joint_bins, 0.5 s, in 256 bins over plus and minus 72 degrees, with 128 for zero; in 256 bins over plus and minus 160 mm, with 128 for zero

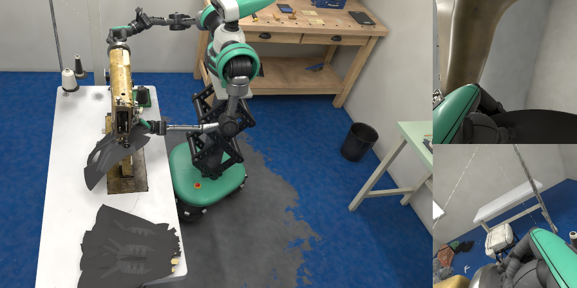R joints 52 46 -44 116 38 -47 107, 573 -56 397, 33 86 -38, 93 -36 0, 0, tips 21 44 80, 17 50 125, 6 44 75, -10 40 66, -22 39 59. L joints -1 12 -7 92 52 43 -75, 554 324 201, 78 62 -9, -33 27 -90, 0, tips 16 -38 126, 23 -51 126, 4 -53 127, -12 -48 122, -28 -49 109. Torso joints 306. Base. Camera 573 1515 1367, -27 -66 -71, -96 21 16

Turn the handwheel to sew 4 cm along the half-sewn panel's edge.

107 139 130 149 109 131 142 0 128 128 128 127 130 128 128 128 128 128 128 128 128 128 128 129 128 128 127 128 128 128 0 128 128 128 128 128 128 128 128 128 128 128 128 128 128 128 128 128 128 128
